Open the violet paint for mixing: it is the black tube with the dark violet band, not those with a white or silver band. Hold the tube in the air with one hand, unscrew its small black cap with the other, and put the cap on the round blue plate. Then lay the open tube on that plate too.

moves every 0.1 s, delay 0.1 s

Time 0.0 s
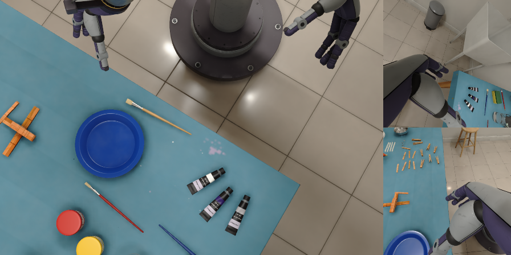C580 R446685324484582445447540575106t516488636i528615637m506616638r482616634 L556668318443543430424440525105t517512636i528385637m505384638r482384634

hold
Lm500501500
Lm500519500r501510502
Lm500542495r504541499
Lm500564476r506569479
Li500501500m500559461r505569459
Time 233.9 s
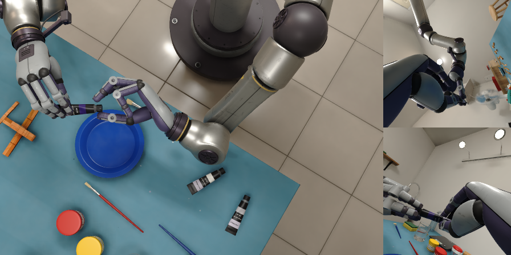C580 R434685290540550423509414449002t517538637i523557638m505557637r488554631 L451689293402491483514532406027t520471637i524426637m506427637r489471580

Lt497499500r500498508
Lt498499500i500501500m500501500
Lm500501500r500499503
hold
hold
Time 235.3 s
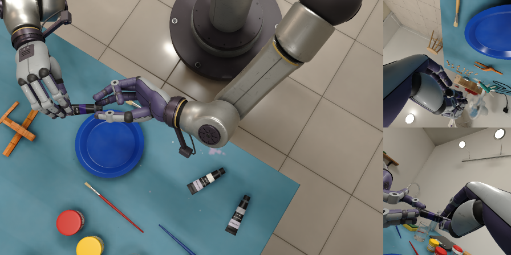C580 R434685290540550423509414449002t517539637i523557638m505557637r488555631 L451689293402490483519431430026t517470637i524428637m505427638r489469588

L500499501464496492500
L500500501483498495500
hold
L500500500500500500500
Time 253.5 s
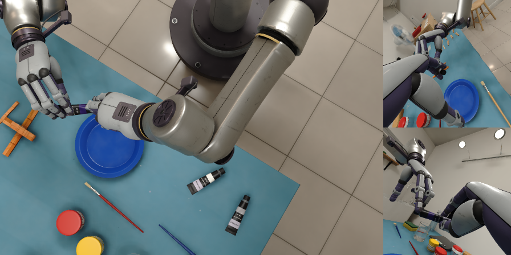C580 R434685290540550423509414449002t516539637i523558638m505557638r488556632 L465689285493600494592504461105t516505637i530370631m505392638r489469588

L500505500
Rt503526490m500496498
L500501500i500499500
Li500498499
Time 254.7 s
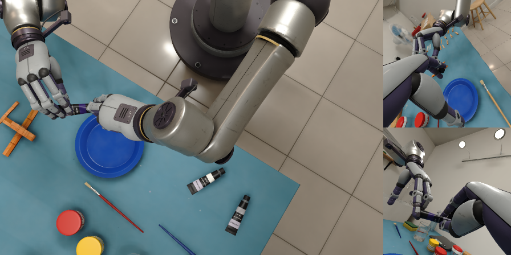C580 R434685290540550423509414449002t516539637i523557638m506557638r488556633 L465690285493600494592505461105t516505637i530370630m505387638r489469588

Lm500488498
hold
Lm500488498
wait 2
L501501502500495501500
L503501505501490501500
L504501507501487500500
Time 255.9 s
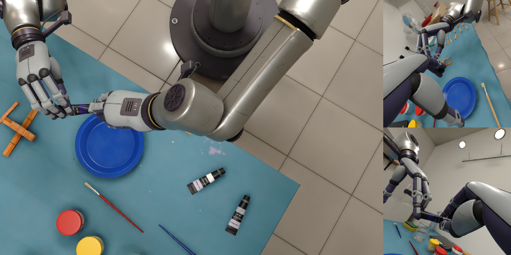C580 R434685290540550423509414449002t516538637i523557638m505557638r488557633 L466691288492600495598507479105t516506637i530370631m505383638r489469588

Lm500497499
L500500500m500497500
Lm500498501
L500500501500497500500m500500502
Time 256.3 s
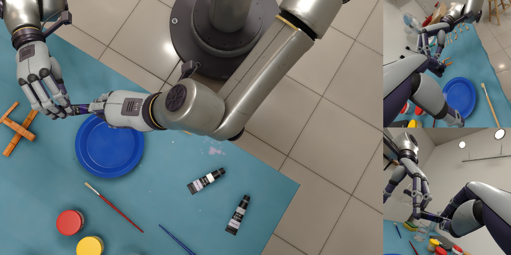C580 R434685290540550423509414449002t516538637i523557638m505557638r488557633 L466691288492600494598507479105t516506637i530370631m506384637r489469588

L501500504500492500500
L502500507501489500500
Rt505526490 L502500507501489500500
L501500506501488500500m500500499
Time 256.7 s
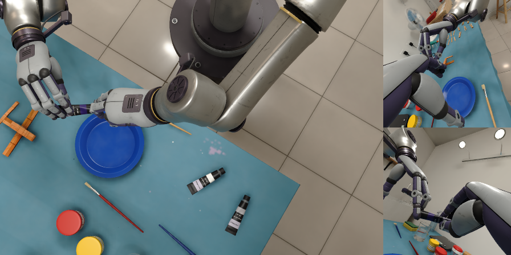C580 R434685290540550423509414449002t516538637i523557638m505557638r488556633 L467691290492600494599507491105t516506637i530373632m505384639r489469588

L500500506501488501500m500499498
L500500505500491501500m500498498
L500500502500495500500m500499498
Lm500501499
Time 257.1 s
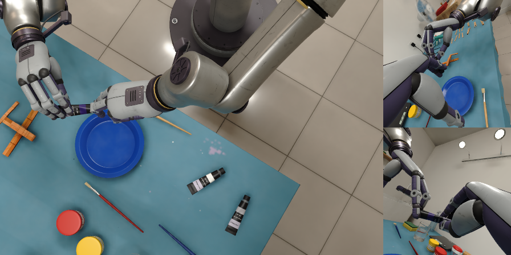C580 R434685290540550423509414449002t516538637i523557638m505557638r488557633 L467691293492600494600508504105t516506637i530374633m506382637r489469588

Lm500503500
Lm500505502
L500500499504498501500m500506503
L501501498511498502500
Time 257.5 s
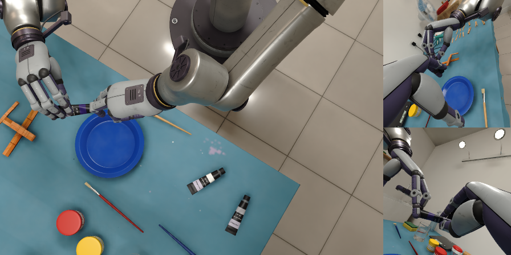C580 R434685290540550423509414449002t516538637i523557638m505557638r488557633 L467691293492600495600508504105t516506637i530375633m505384638r489469588

L501501498513498502500m500505502
hold
Lm500503500
Lm500502499
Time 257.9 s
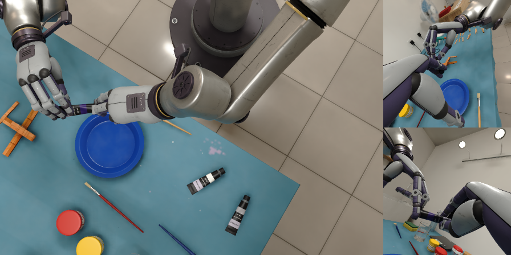C580 R434685290540550423509414449002t516539637i523557638m506558638r488557633 L467691293490599507599509506105t516506637i529376633m506386639r489469588

Lm500499498
L501500498505499501500m500498498
L501501497512499502500m500498498
L500502496513499502500
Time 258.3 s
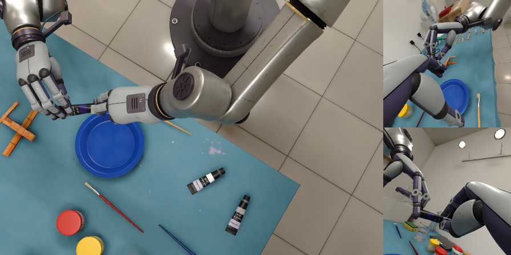C580 R434685290541550423509414449002t517539637i523557638m505558638r488557633 L467691294489599512599510506105t516506637i529375633m505384637r489469588

L500501497m500499501
Lm500502502
L501499499501499500500m500504503
Lm500505503
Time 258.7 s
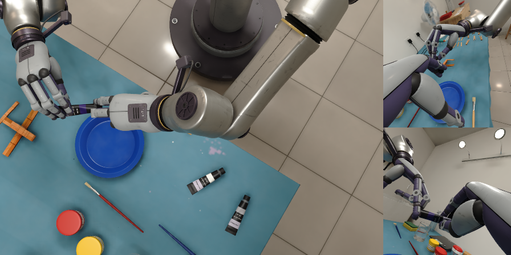C580 R434685290540550423509414449002t517539637i523558638m506558638r488557633 L467691293488597521599511506105t516506637i529375633m506384638r489469588

hold
hold
L500502498508499502500
L500502497514500503500m500503499
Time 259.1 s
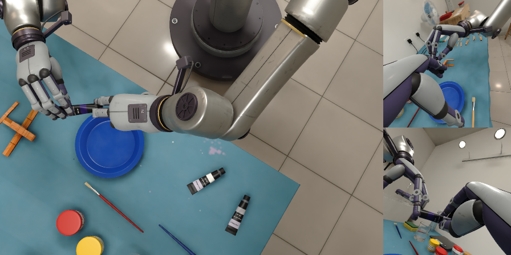C580 R434685290541550423509414449002t517539637i523558638m505558638r488557633 L467691294488597521599511506105t516506637i529376633m505385639r489469588

L501502497511499502500m500499498
Lm500497497
L501500499502499500500m500497498
Lm500497499
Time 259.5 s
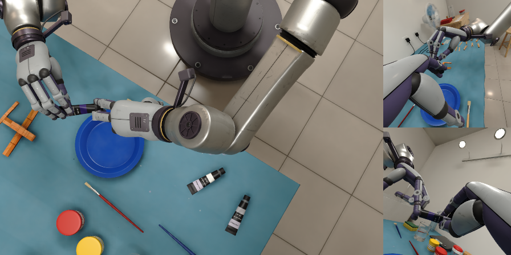C580 R434685290540550423509414449002t517539637i523558638m506558638r488556633 L467692294486593534599512507105t516506637i529375633m505384637r489469588

Lm500499501
L500500499501499500500m500501502
L500501499508498501500m500504503
L500501498514498502500m500505503
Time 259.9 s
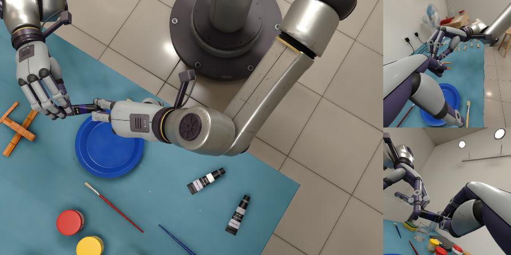C580 R434685290540550423509414449002t517539637i523558638m505558638r488556633 L467691294486592536599512507105t516506637i529375633m505383638r489469588

L501502498511499501500m500505503
L501501499m500504502
Lm500504501
Rt503525490i498480490m500495497 Lm500501499
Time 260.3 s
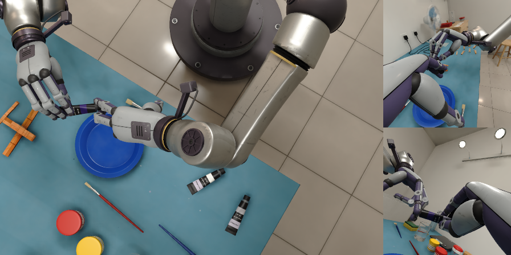C580 R434686290540550423509414449002t517539637i523558639m506558638r488557633 L467692294485587547599513508105t516506637i529376634m505385640r489469588

L500500499502498500500m500498498
L500501499509497500500m500496497
L501502499515497500500m500496497
L501502499511497500500
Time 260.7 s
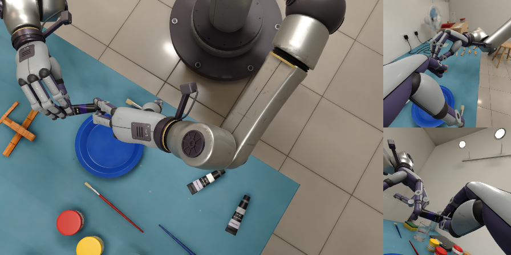C580 R434685290540550423509414449002t517539637i523559638m505558638r488556633 L467691294484583553599513511105t516506637i529375633m505383637r489469588

Lm500500501
Lm500503503
L500500499501499499500m500504503
Lm500504503
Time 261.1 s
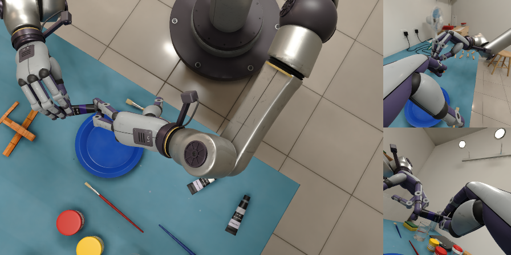C580 R434686290540550423509414449002t517539637i523559638m505558638r488556633 L467691295483580558598512512105t516506637i529375633m505383637r489469588

Lm500505503
Rt502524491r501496498 L501501499502498500500
L500501499509497500500m500505502
L500501499515497499500m500505500
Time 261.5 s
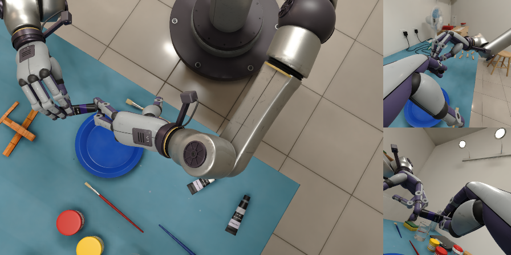C580 R434686290541550424509415449002t517540637i523559638m506558638r488557633 L467691295482578560598512513105t516506637i529377634m505385639r489469588

L501502499512498499500m500502499
Lm500499498
Lm500499498
L500501498m500499499
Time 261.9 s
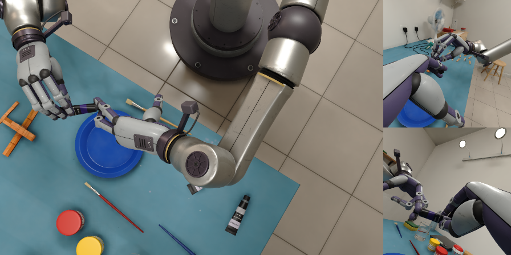C580 R434686290541550424509415449002t517540637i523559638m506558638r488556633 L467691295482570569598511515105t516506637i529376634m506384637r489469588

hold
Lm500501502
Lm500504503
L498500498
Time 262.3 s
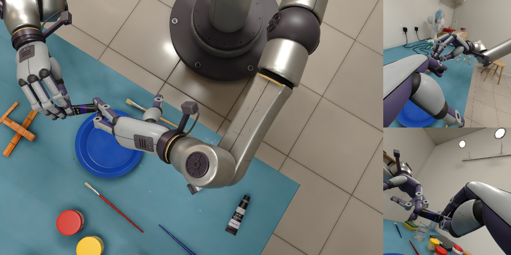C580 R434686290540550423509415449002t517540637i523559638m506558638r488556633 L467691295482570569598511515105t516506637i529376634m506383637r489469588

L496500498m500505503
hold
L499501498m500502502
Lm500500501
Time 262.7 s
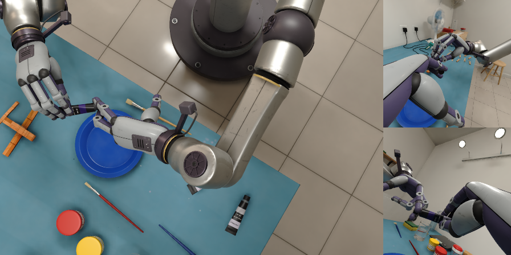C580 R434686290540550423509415449002t517539637i523559638m505558638r488557633 L466691295482570569598511514105t516506637i529379635m506386639r489469588

Lm500498499
Li499510503m500500498
Li499512504m500498498
Lm500500498
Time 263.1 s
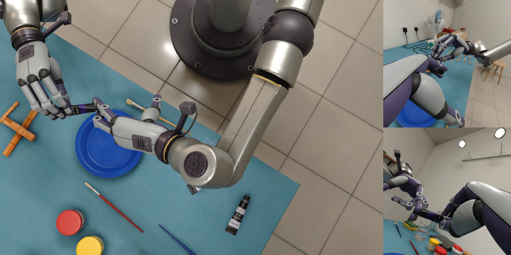C580 R434686290540550423509415449002t517539637i523559638m506558638r488556633 L466691295482570569598511514105t517506637i529379635m505386638r489469588

Lm500501498
Lm500503499
Lm500503500
Lm500503502
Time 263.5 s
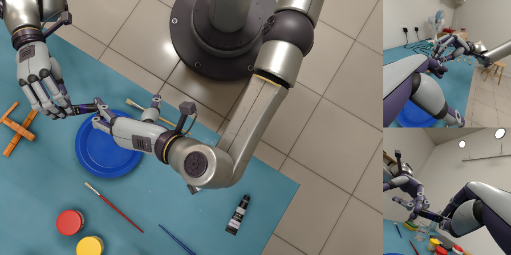C580 R434686290541550423509414449002t517539637i523558638m505557638r488556632 L465691295482570569598511515103t517506637i529382636m505390636r489469588

Lm500504503
Lm500505503
Lm500503503
Lm500500502
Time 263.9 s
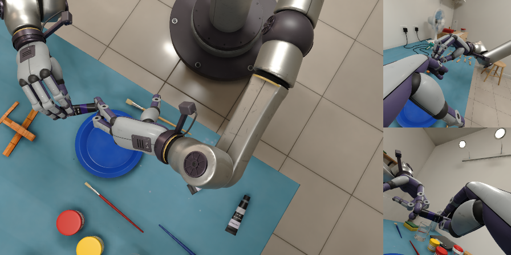C580 R434686290541550424509414449002t517539637i523558638m506557638r488556633 L465690295482570569598511515101t517506637i529383636m506393639r489469588

Lm500493500
Li499507502m500492498
L500500499499500500500i499507502m500495497
L504496497494501500500i499507502m500495497
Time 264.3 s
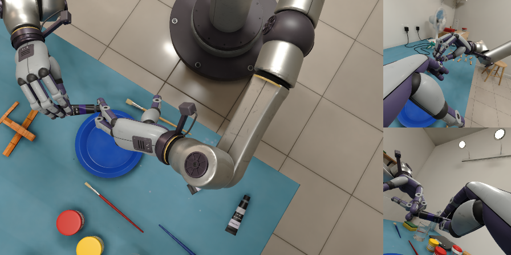C580 R433685290540550423509414449002t516538637i523557637m505557637r488556632 L466691295482570569598510516097t517506637i528390639m506394639r489469588

L507492495488502500500m500496497
L506489493484504501500m500495498
L502491493483505502500m500497500
L500491493483506502500m500500501
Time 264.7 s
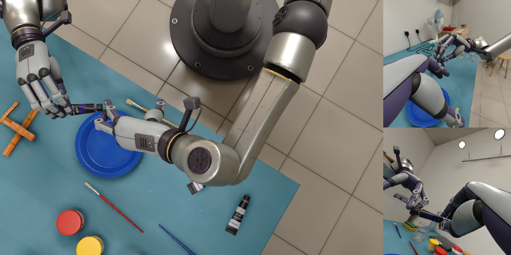C580 R434685290540550423509414449002t516538637i523557637m505557637r488555632 L468688292483581556599513510098t517506637i527395640m506388636r489469588

L500490494484507501500m500502502
L497493496484508500500
L495494499484509500500m500502501
Rm500497499 L495496500485510500500m500501500
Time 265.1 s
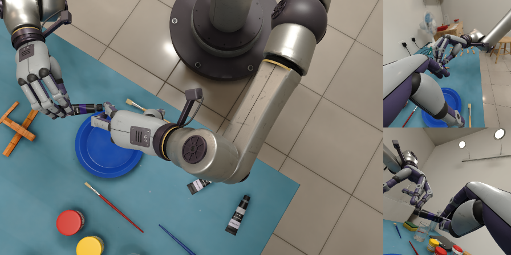C580 R434685290540550423509414449002t516538637i523557637m506557637r488555632 L467685289487592536599516495097t517506637i527395640m505389638r489469588

L495497500485510500500
L495496500485510499500
L495494499485510499500
L495497499485510500500
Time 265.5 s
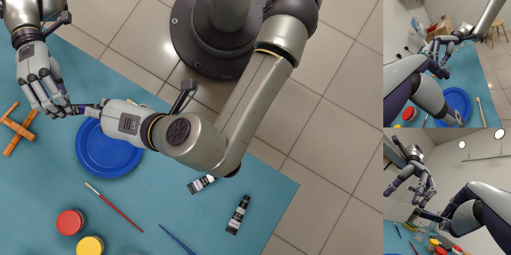C580 R434685290540550423509414449002t516538637i523557637m506557637r488555632 L465684288491598516597512477097t517506637i527395640m505390638r489469588

L496496500486509500500
L496497500488507500500
L497497501490506500500
L498499500494504500500
